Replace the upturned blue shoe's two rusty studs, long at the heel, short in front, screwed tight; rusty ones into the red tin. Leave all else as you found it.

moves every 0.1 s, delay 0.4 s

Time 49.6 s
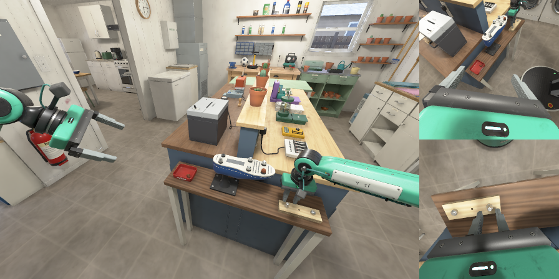C534 R584643343500600499405500530029e648569278 L435563340569564533516532407110e342567258

hold
hold
R501499499500501500471
Re499497502
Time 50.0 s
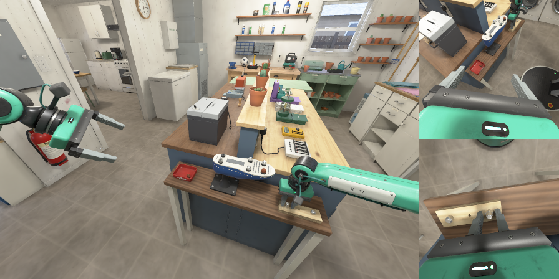C534 R583649342500600499405500530029e647571278 L435563340569564533516532407110e342567258

hold
hold
hold
hold
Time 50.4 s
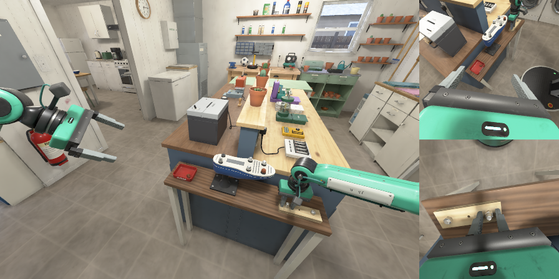C534 R583650343500600499405500531016e647571279 L435563340569564533516532407110e342567258

R499488498501499500500
R496475497502498500500
R487463493507496499500
R477457488513493498500
R467455486522489497500
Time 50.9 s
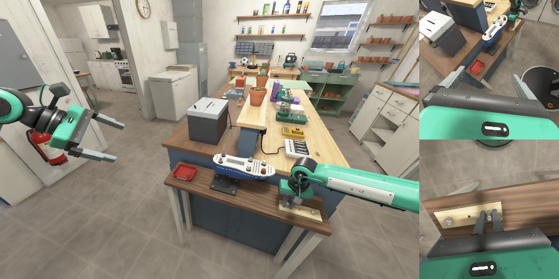C534 R583649342500600499405500531015e647570278 L435562340569564533516532407110e342567258

R460456488528487497500
R452456494530484497500e495488509
R447457502527482498500e486488521
R444459512518481498500e476485533
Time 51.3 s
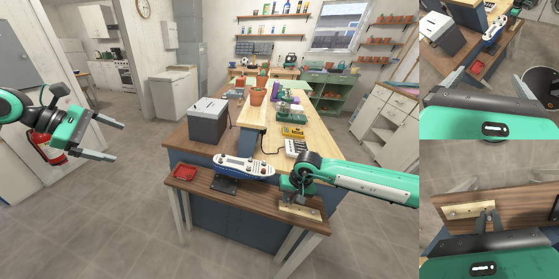C534 R576633339502599515403498523015e650564275 L435562340569564533516532406110e342567258

R445462521509481498500 Le500501501
R449467531503482496500
R453472537499483494500
R461478539491485493500
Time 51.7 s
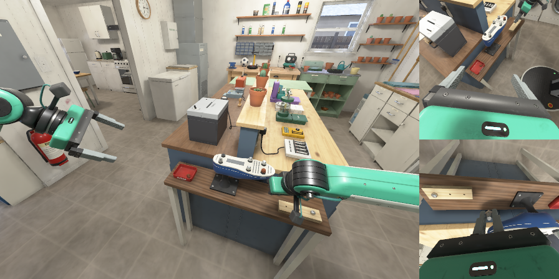C534 R556615338497585552400498497015e644558284 L435562340569564533516532407110e342568259

R468483538485487492500
R475488536481488492500
R479492535479490492500
R481495535479491493500
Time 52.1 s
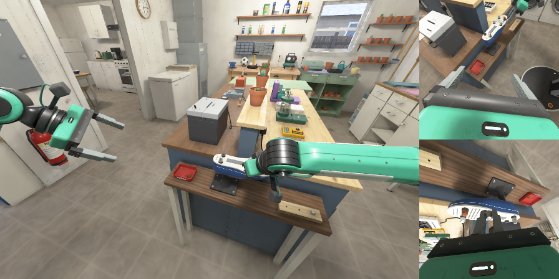C534 R536603350489584554403504474015e632552296 L435562340569564533516532407110e342567258

R482500535481492494500
R486507531485493495500
R490513525489494496500
R495514515494496497500
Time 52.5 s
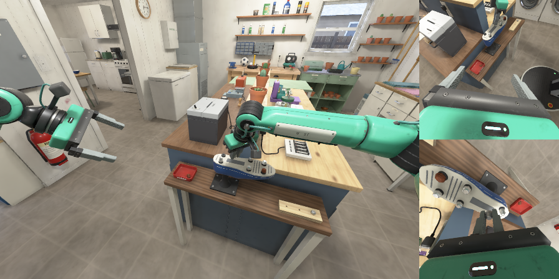C534 R523597368494597523411505454015e606546313 L435562340569564533516532407110e342567258

R499513507498498499500
R502509502
R502505500
hold
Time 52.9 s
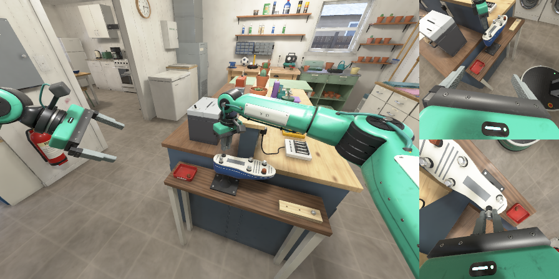C534 R517601380500600500417500445015e588549320 L435562340569564533516532406110e342567258

R501500499
hold
hold
hold
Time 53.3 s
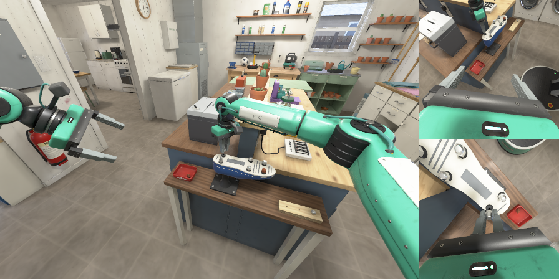C534 R517605382500600500417500444015e587551320 L435562340569564533516532407110e342567258

hold
hold
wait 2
R501505498
R501511497
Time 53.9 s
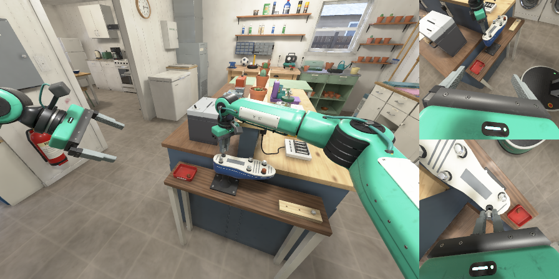C534 R517605382500600500417500444015e588551320 L435562340569564533516532407110e342567258

R502511497
R501507498
R501503499
hold
hold
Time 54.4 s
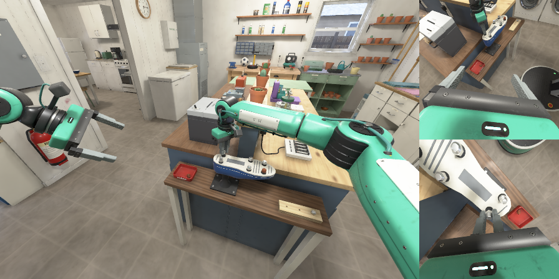C534 R517608381500600500417500444015e588552320 L435562340569564533516532407110e342567258

hold
R501501499500521500500
R501501499500544500500
R501501499500553500500
R502501499500553500500
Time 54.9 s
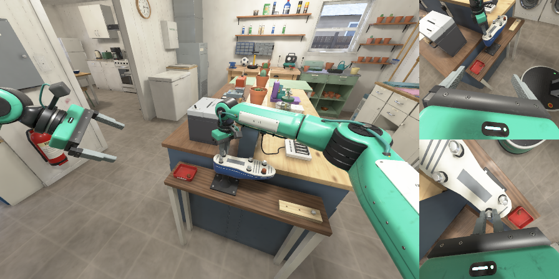C534 R517609382500600500417500444015e588553321 L435562340569564533516532407110e342567258

R502501499500554500500e498496500
R502501499500554500500
R502501499500554500500
R502501499500554500500
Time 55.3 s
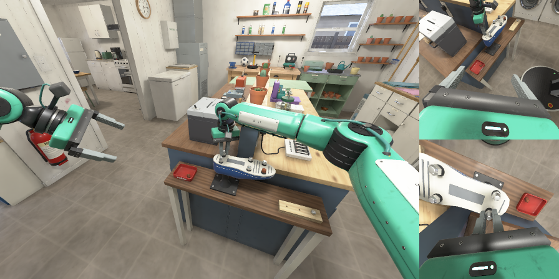C534 R517609382500600500400500491015e588552321 L435562340569564533516532407110e342567258

R502501499500554500500
R502501499500554500500
R502501499500555500500
R502501499500555500500e498494499
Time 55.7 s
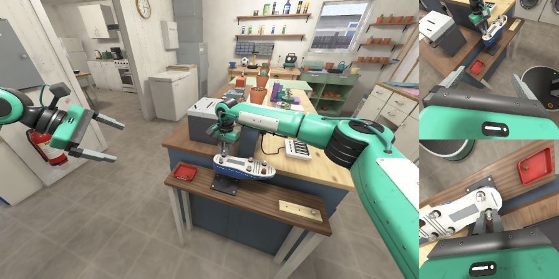C534 R517609382500600500430500571015e588551320 L435563340569564533516532407110e342567258

R502501498500554500500
R502501498500554500500
R502500498500554500500
R502500498500554500500
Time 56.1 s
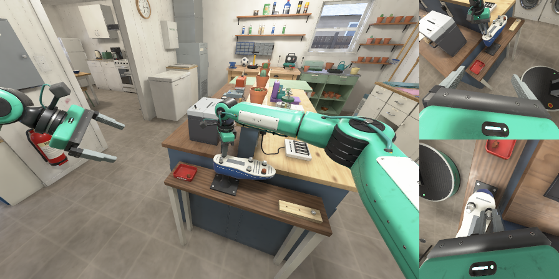C534 R517609382500600500502500600015e587549320 L435563340569564533516532407110e342567258

R502500498500554500500
R502500498500554500500
R502500498500554500500
R502500498500550500500e495493500
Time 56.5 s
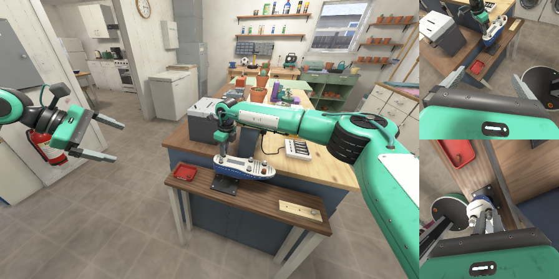C534 R517609382500600500565500576015e587547320 L435563340569564533516532407110e342567258

R502498498500532500500
R502497498
hold
hold
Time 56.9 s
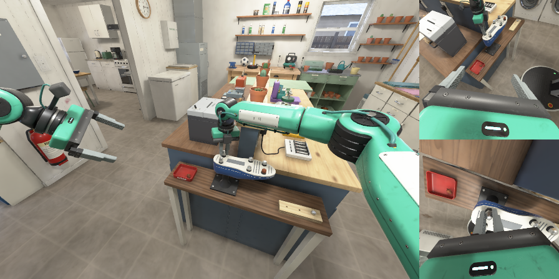C534 R517609382500600500600500507015e587545319 L435563340569564533516532407110e342567258

hold
R501497498500501500510
hold
R501497498500500500500
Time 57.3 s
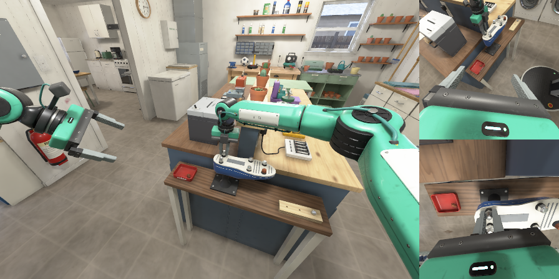C534 R517609381500600500598500479015e587543319 L435563340569564533516532406110e342567257

hold
R501499499500488500500
R501500499500467500500
R501500499500453500500
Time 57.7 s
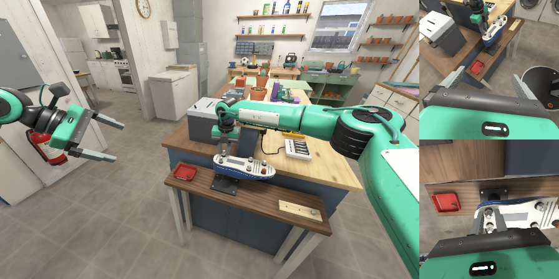C534 R517609381500600500598500478025e586543319 L435562340569564533516532407110e342567258

R501499499500448500500
R501499499500447500500
R501500498500447500500
R501500498500447500500
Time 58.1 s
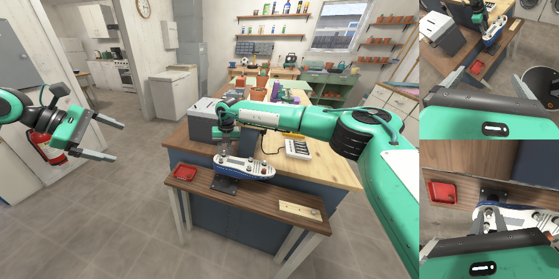C534 R517609381500600500600500510025e587544319 L435563340569564533516532407110e342567258

R501499499500447500500
R501499499500448500500
R501500499500448500500
R501500498500447500500
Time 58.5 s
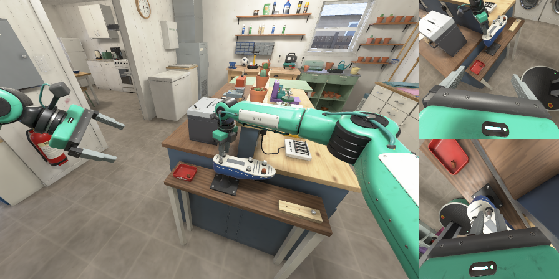C534 R517609381500600500556500583025e587547320 L435563340569564533516532407110e342567258

R501499499500447501500e498502501
R501499499500447500500
R501499499500448500500
R500500498500447500500
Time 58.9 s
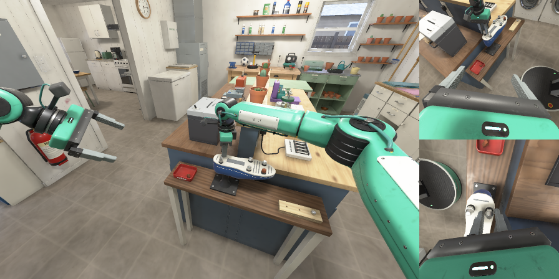C534 R517609381500600500481500598025e588550320 L435563340569564533516532407110e342567258

R501500499500447500500
R501499499500459500500
R501499499500480500500
hold
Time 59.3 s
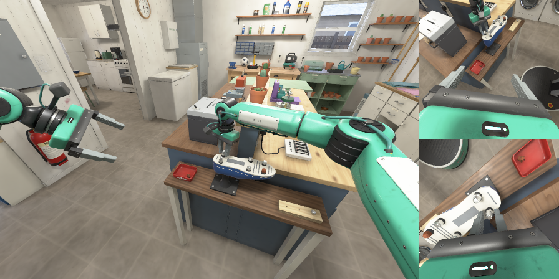C534 R517609381500600500417500556025e588551320 L435562340569564533516532407110e342567258

hold
R501499498500500500475
hold
hold
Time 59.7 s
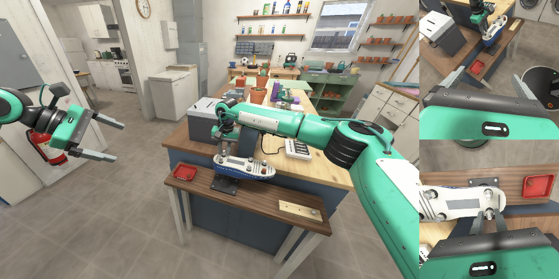C534 R517609381500600500402500521025e588552320 L435562340569564533516532407110e342567258

hold
R502499499500512500500
R502499499500533500500
R502499499500548500500
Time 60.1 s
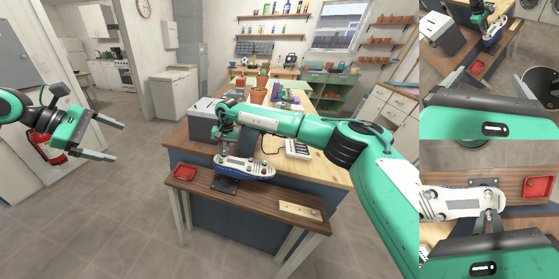C534 R517609381500600500402500521015e588552320 L435563340569564533516532406110e342567258

R502499499500553500500
R502499499500554500500
R502499499500554500500e497494500
R502499499500554500500
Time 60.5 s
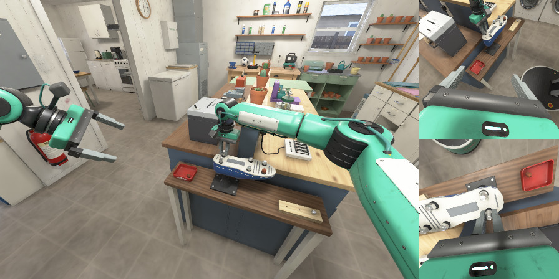C534 R517609381500600500419500558015e588551320 L435563340569564533516532407110e342567258

R502499499500554500500
R502499498500554500500
R502499498500553500500
R502499498500553500500
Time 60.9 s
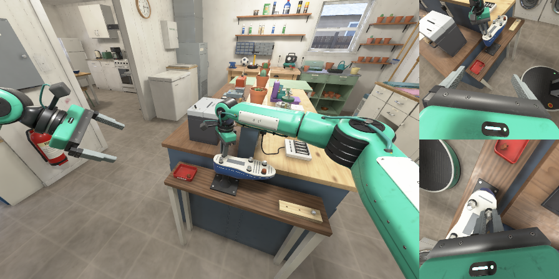C534 R517610381500600500474500596015e588550320 L435563340569564533516532407110e342567258

R502499498500554500500
R502499498500554500500
R502499498500554500500e495492500
R502498498500553500500
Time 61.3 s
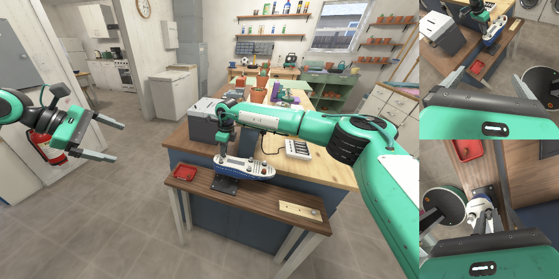C534 R517610381500600500558500582015e587548320 L435563340569564533516532406110e342566257

R502498498500554500500
R502498498500542500510
R502498498500521500500
hold
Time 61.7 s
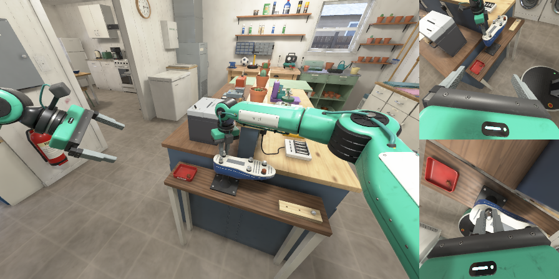C534 R517610381500600500599500517015e587544319 L435563340569564533516532407110e342566257

hold
R500500499500489500500
R500500499500468500500
R501499499500452500500
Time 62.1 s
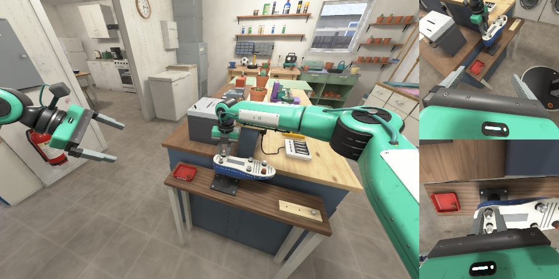C534 R517609381500600500598500479025e586543319 L435563340569564533516532407110e342567258

R501499499500448500500
R501499498500447500500
R501499498500447500500
R501499499500447500500
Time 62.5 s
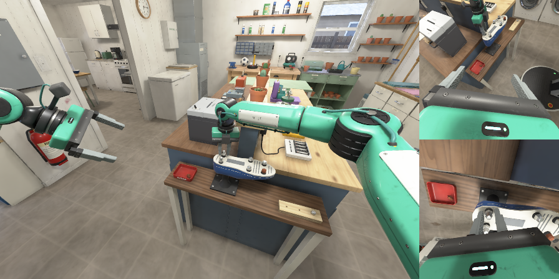C534 R517610381500600500600500509025e587544319 L435563340569564533516532407110e342567258

R501500499500447500500
R501499499500447500500
R501499498500447500500
R501499498500448500500
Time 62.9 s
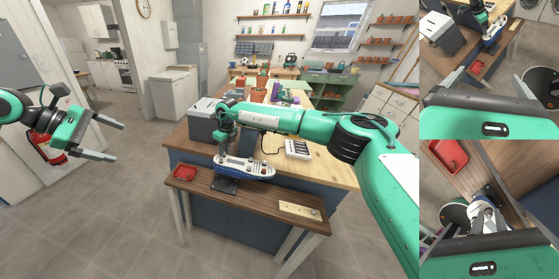C534 R517609381500600500564500577025e587547320 L435563340569564533516532407110e342567258

R501499499500448500500e499503500
R501499499500447500500
R500499499500447500500
R500500499499447500500
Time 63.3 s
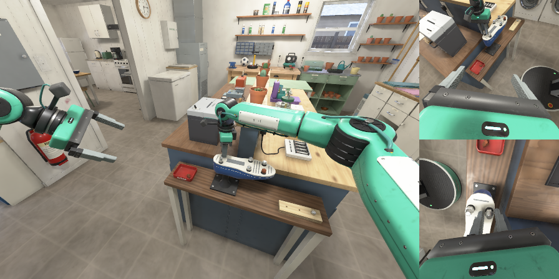C534 R517609381500600500481500598025e588550320 L435563340569564533516532407110e342567258

R501499499500447500500
R501499498500459500500
R501499498500480500500
R501499499
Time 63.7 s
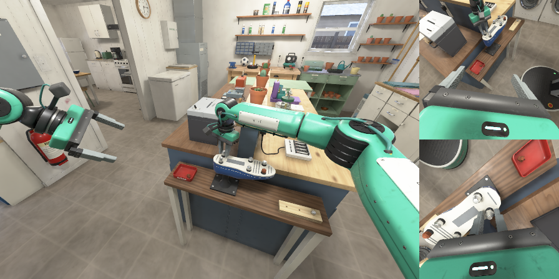C534 R517610381500600500417500556025e588551320 L435563340569564533516532407110e342567258

hold
R501499499500500500475
hold
hold
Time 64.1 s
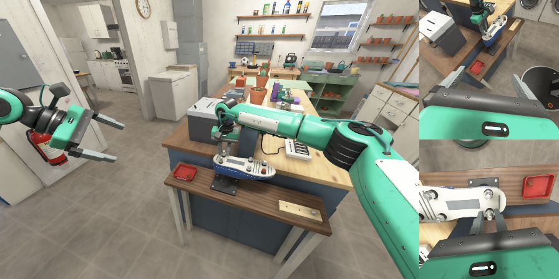C534 R517610381500600500402500521025e588552320 L435563340569564533516532407110e342567258

hold
R502499498500512500500
R502499498500533500500
R502499498500548500500e496495501
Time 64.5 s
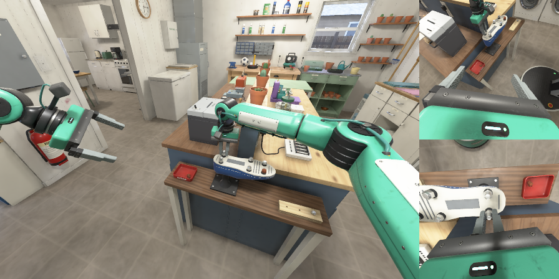C534 R517610381500600500402500521015e588552320 L435563340569564533516532406110e342567257

R502499498500553500500
R502499498500553500500
R502499498500554500500
R502499498500554500500
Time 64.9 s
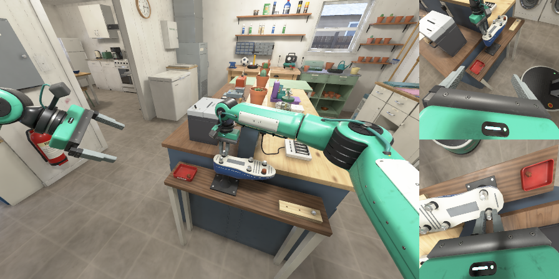C534 R517610381500600500413500550015e588552320 L435563340569564533516532406110e342567257

R502499498500554500500
R502499498500554500500
R502499498500553500500
R502499498500553500500e497495500
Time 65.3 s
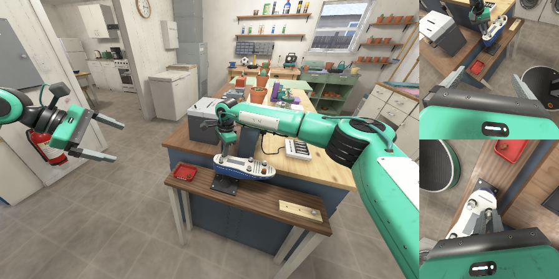C534 R517609381500600500474500597015e588550320 L435563340569564533516532406110e342567258

R502499498500554500500
R502499499500554500500
R502499499500553500500
R502499499500553500500
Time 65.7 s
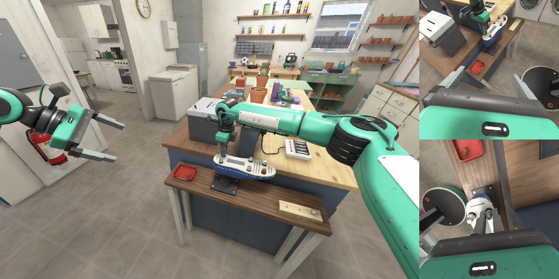C534 R517610381500600500558500582015e588548320 L435563340569564533516532406110e342567258

R502499499500554500500e496492499
R502499499500542500500
R502499499500521500500
hold
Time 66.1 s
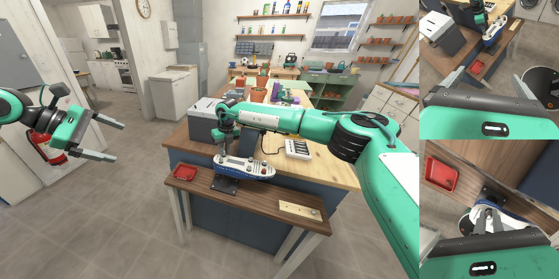C534 R517610381500600500596500526015e587546320 L435563340569564533516532407110e342567258

hold
R502498499500500500510
hold
hold
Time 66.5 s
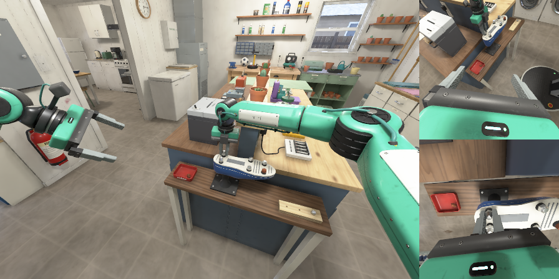C534 R517610381500600500598500479015e587544319 L435563340569564533516532407110e342567258

hold
R500499498500496500500
R500500498500478500500
R501500499501459500500
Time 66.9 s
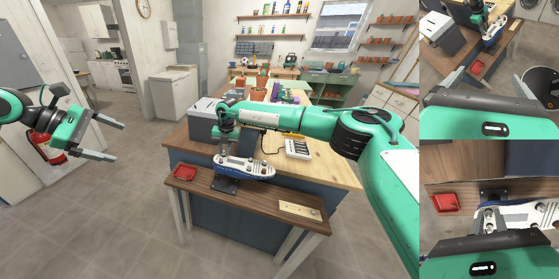C534 R517609382500600500598500478025e587543319 L435562340569564533516532407110e342567258

R501499499501450500500
R501499498500448500500
R501499499500447500500
R501499499500447500500
